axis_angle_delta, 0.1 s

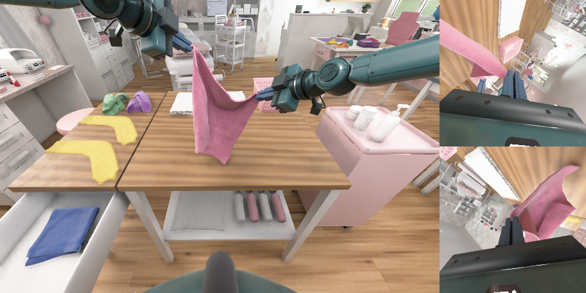R 619 -125 1056, 68 54 -49, -71 32 -63, 3. L 616 86 1191, 73 -47 -49, 56 1 83, 2. Base. Head 0 40. Camera 114 0 1281, 77 0 -64, 0 -100 0

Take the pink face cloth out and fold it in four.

right position: -0.1 -0.3 0.9; rotation: -0.87 -0.43 0.24 3.4; gripper: 0.0
left position: -0.3 0.5 -0.6; rotation: 0.41 0.41 0.82 1.2; gripper: 0.0
base: 0.0 0.0 0.0
